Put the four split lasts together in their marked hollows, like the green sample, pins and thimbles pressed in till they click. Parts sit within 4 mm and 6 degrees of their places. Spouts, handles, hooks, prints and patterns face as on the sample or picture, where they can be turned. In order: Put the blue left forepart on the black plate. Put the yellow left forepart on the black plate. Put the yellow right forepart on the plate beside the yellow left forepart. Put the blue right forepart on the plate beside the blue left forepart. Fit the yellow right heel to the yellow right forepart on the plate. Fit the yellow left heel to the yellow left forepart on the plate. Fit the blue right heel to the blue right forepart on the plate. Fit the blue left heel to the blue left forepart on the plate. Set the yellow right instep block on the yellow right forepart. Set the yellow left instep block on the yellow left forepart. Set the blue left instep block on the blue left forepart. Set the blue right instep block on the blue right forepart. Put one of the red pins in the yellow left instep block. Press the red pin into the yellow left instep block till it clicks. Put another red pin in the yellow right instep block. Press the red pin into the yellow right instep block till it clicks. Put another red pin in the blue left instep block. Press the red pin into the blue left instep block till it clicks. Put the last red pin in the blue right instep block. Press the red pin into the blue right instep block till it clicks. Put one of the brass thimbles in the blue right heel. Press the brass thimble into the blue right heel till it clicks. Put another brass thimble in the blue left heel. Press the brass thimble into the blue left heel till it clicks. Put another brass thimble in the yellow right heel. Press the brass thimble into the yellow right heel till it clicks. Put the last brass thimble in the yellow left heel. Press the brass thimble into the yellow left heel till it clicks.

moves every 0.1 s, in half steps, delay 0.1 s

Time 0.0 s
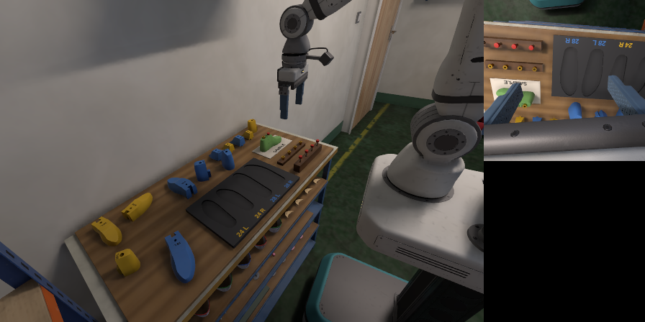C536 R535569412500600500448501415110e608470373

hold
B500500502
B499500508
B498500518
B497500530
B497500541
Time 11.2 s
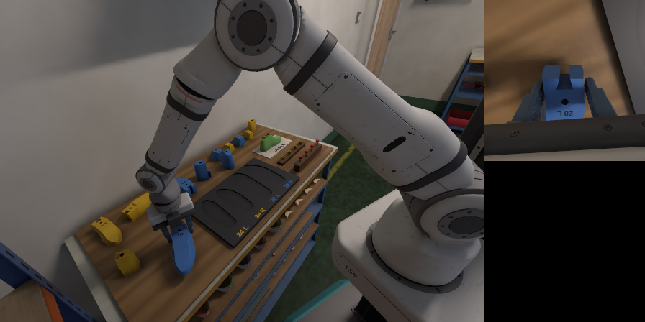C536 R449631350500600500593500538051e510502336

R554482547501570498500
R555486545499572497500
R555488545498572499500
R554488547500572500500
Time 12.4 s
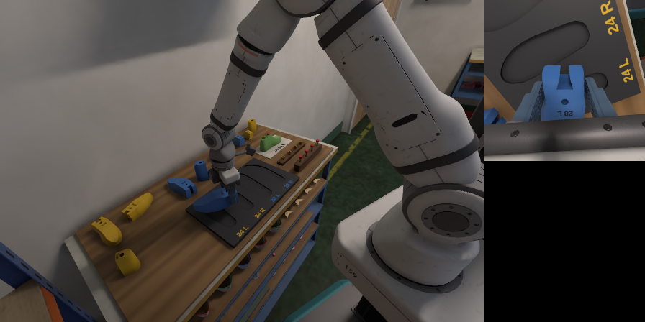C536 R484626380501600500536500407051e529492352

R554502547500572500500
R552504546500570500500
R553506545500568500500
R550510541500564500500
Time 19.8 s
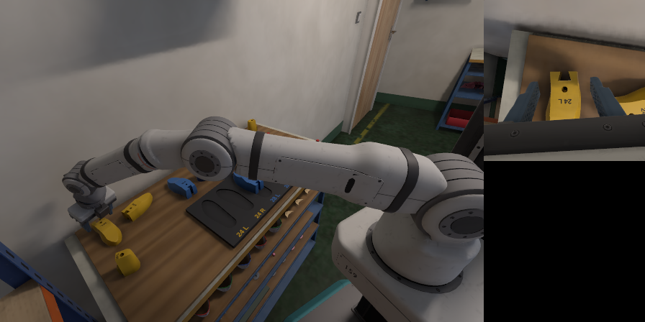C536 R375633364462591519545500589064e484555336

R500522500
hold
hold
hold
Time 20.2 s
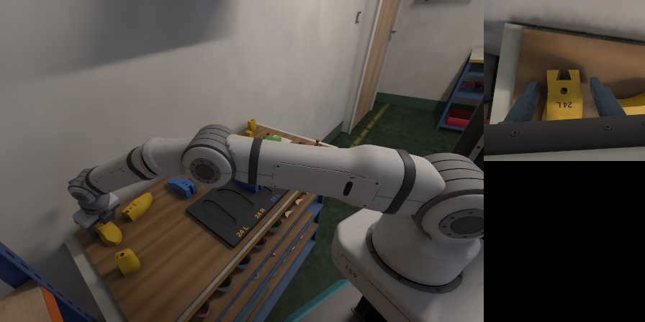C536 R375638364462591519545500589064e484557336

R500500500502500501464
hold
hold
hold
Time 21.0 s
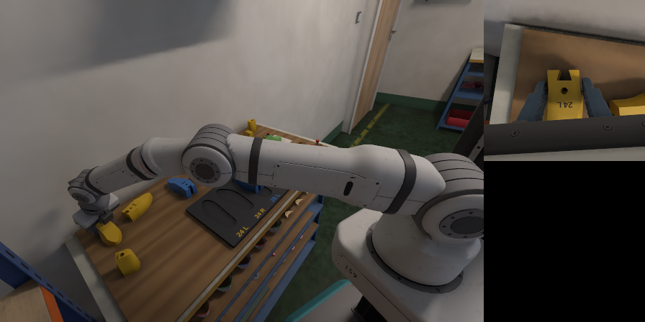C536 R375638364462590519545500589044e484556336

R508466501500508500500
R518450502500518500500
R537444504498534499500
R557452506498552499500
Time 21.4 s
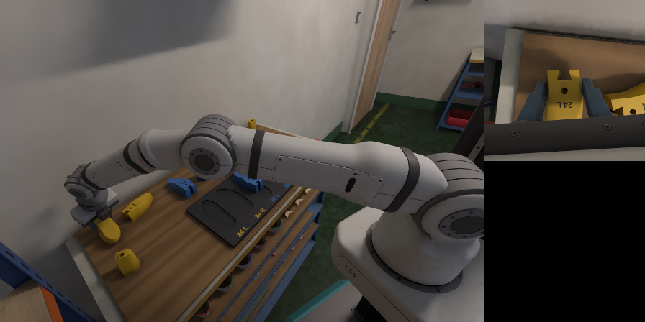C536 R378630365464590523553500585044e486545335

R571464508500564500500
R575472508501570498500
R578480506499572497500
R580486507499572497500
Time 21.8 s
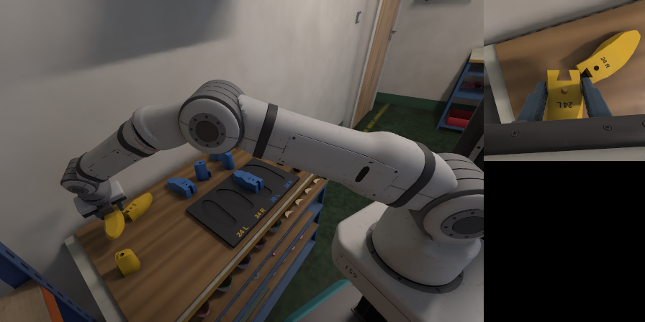C536 R392623366478590537586501551044e490532332

R580488505501570498500
R578492504501570498500
R579494503501572498500
R581496503499572497500
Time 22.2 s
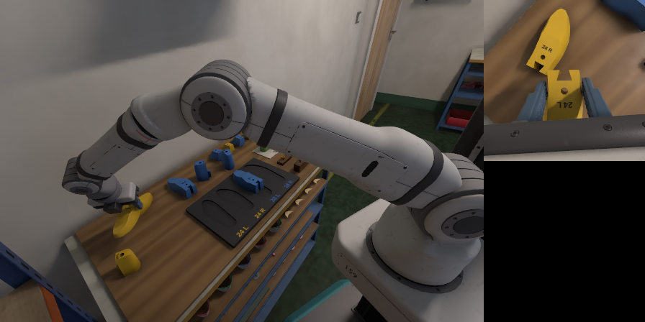C536 R409621368499590543600501501044e492526330

R581498503498572499500
R579500503498572499500
R578500500501572498500
R578502498501572498500
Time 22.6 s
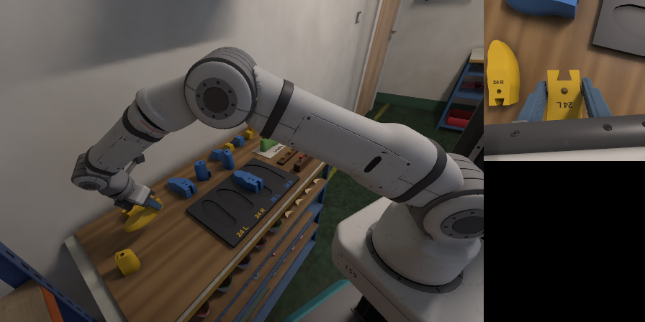C536 R426620368520591537587501451044e494523333

R578504498498570499500
R577504498498570499500
R575504497498570499500
R573506496500570500500
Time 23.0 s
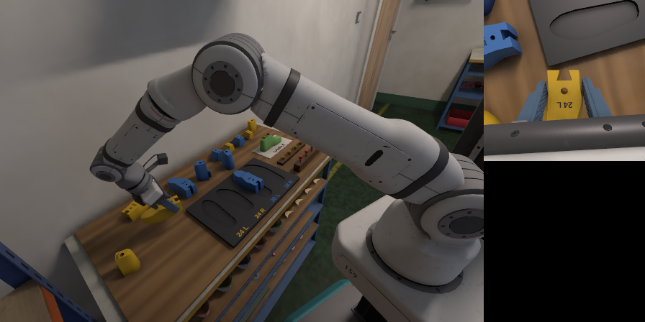C536 R443622368536591522551501414044e498519338

R573508496500572500500
R573510496500572500500
R569510495498570499500
R569514495498568499500
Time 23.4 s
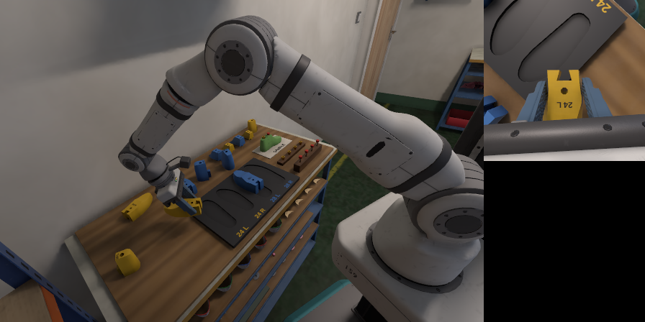C536 R458624367542591501500501400044e504513344

R564516498500564500500
R558516498501558498500
R547516498501548498500
R536520499500538500500
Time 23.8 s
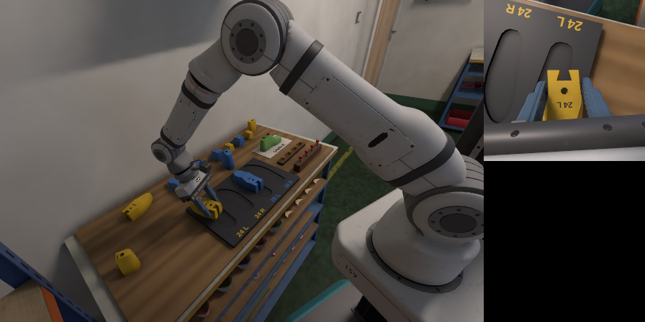C536 R471628366538590482456501410044e509510351

R523518499500526500500
R513516500500514500500
R506510500500506500500
R503504499
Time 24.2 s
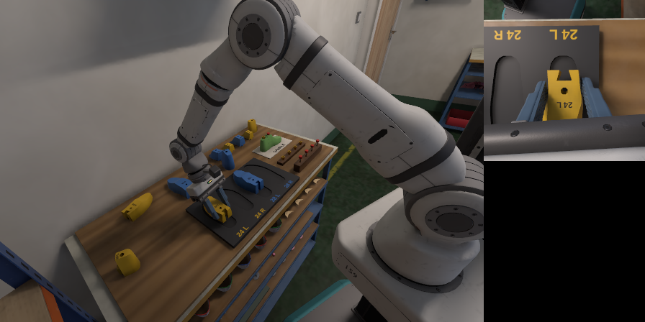C536 R476632366535590475441501419044e510510353

hold
R500500500
hold
R497500503
R494502506
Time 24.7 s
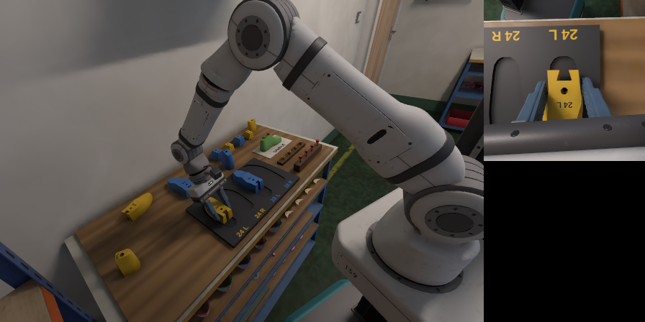C536 R476632366535590475441501419044e510510353

R491506510
R488508511
R491510510
R496510505
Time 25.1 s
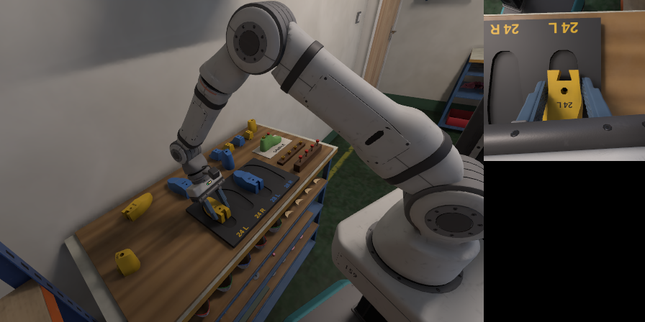C536 R474633368535590475441501419044e509513355

R499510502
R500508500
R497504501
R494502504
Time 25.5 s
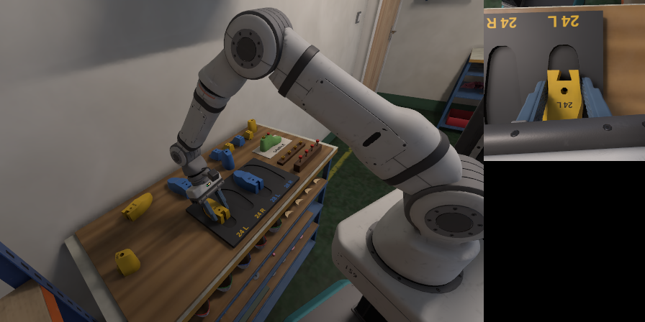C536 R474636369535590475441501419044e508514355

hold
hold
hold
R499500502500500500521
R499498502
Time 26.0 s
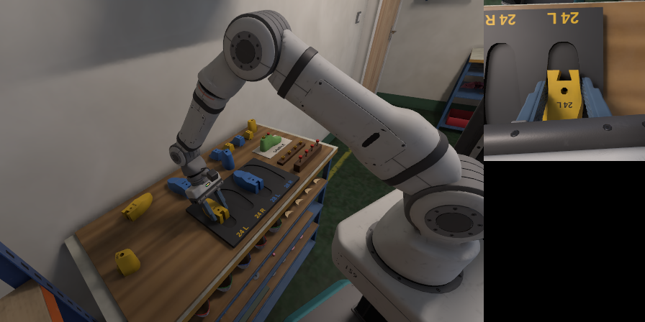C536 R473636369535590475441501419044e508515355

hold
R500496500
R500490500
R498478499
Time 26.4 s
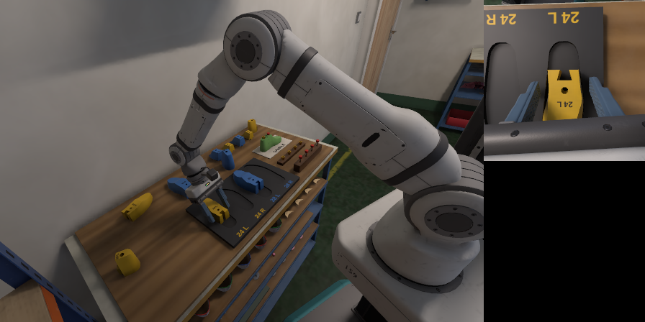C536 R473635369535590475441501419065e508514355

R492460499500504500500
R479446501500512500500
R448446504501528503500
R416454506502544507500
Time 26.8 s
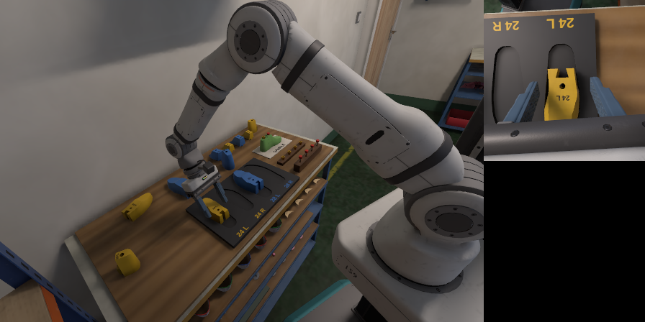C536 R469626370533591473436501423065e510511354

R392468509502556507500
R379478511504564508500
R372488513506568508500
R370494512506570508500
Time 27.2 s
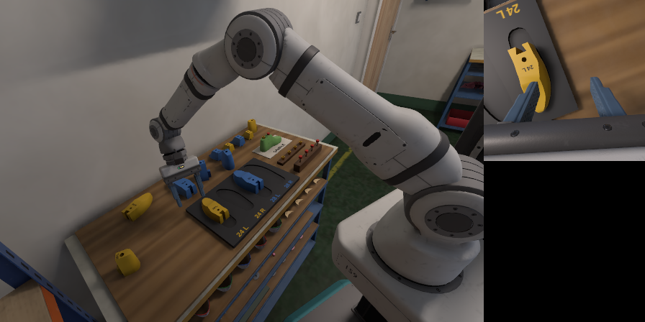C536 R446619371515593466410498457065e506517356

R369500514506570506500
R371506515508570507500
R379512515509566505500
R390516515509560505500
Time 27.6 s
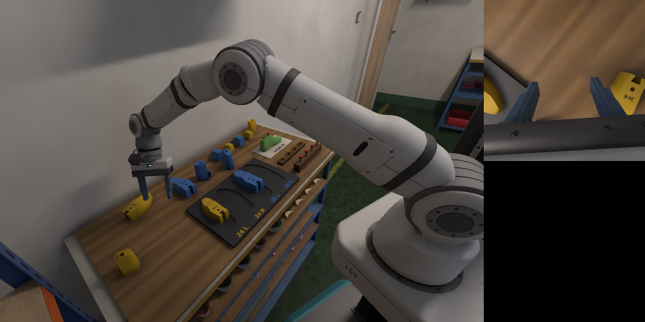C536 R418620374494595469400495506065e498530356

R405520513507552504500
R420522512506542502500
R438526509506534502500
R454528506504524501500
